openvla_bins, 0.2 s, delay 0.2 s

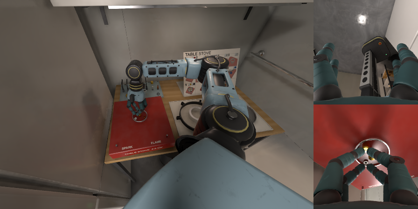R -103 34 569, -7 80 59, 95 24 -21, 3, tips 19 -9 131, 19 10 131, -19 9 131, -19 -9 131. L -376 445 -53, -1 73 68, -28 -65 70, 112, tips 19 66 131, 19 -66 131, -19 -66 131, -19 66 131. Base. Head -50 47. Camera 1395, 0 -68 -74

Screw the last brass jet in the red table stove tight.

124 125 130 128 180 184 9 128 128 128 128 128 128 128 128 128 128 128 128 128 128 128 128 128 128 255 128 128 128 128 128 128 128 128 128 128 128 128 128 128 128 128 128
